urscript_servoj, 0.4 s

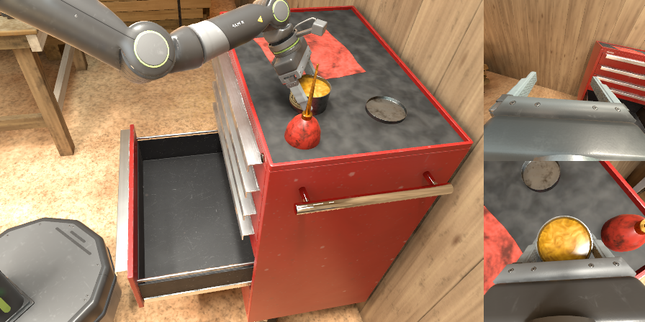R joints 32 41 54 6 -76 -117, 584 -652 625, 15 -55 -82, -97 -26 0, 90. L joints -3 24 80 -56 37 -100, 540 298 594, 84 -53 -7, -53 -85 7, 110. Torso joints 874. Camera -112 -901 1150, 58 36 -73, 56 -83 4
servoj([0.5587, 0.7143, 0.9380, 0.0986, -1.3185, -2.0365]) # right
rq_move(46) # right
servoj([-0.0497, 0.4193, 1.3974, -0.9838, 0.6534, -1.7478]) # left
rq_move(0) # left
set_torso([0.874])

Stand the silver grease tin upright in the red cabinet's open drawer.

servoj([0.5343, 0.7606, 1.0971, 0.1421, -1.4626, -2.0238]) # right
rq_move(69) # right
servoj([-0.0513, 0.4198, 1.3988, -0.9820, 0.6535, -1.7491]) # left
